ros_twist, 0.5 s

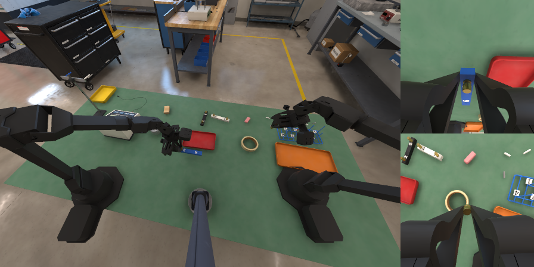R 290 -340 1025, 30 17 -94, 19 -97 -11, 10. L 232 100 913, -5 -35 -94, 99 -17 1, 19. Head 0 55. Camera -88 0 1508, 57 0 -82, 0 -100 0

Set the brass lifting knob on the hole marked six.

right_twist: {linear: {x: 0.000, y: 0.000, z: -0.001}, angular: {x: 0.00, y: 0.00, z: 0.00}}
right_gripper: {position: 0.006}
left_twist: {linear: {x: -0.015, y: 0.011, z: -0.089}, angular: {x: -0.07, y: 0.00, z: 0.02}}
left_gripper: {position: 0.014}
head: {pan: 0.00, tilt: 0.00}
